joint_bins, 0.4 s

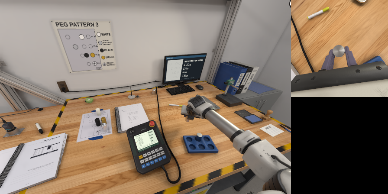R joints 96 94 -91 96 -108 61 43, 702 -469 993, 47 -33 -82, -59 -81 -1, 30. Torso joints 677. Base. Head -18 32. Camera 255 -28 1491, 81 -26 -53, -31 -95 0

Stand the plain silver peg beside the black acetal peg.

115 139 138 146 135 140 141 1 128 128 128 128 128 128
